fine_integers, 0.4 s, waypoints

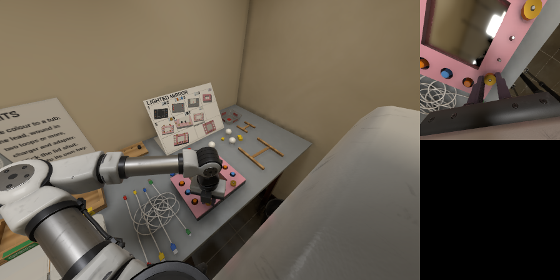R 445 -208 52, 0 0 -100, -76 -65 0, 25. Base. Head -38 40. Camera 237 -52 574, 60 -47 -65, -62 -79 0
44499,-20826,5205,28539,-13119,90,2501,0,0,0,-6647,7060

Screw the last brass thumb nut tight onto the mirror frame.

44465,-20545,5205,19912,-24391,84,1675,4,8,0,-6647,7060
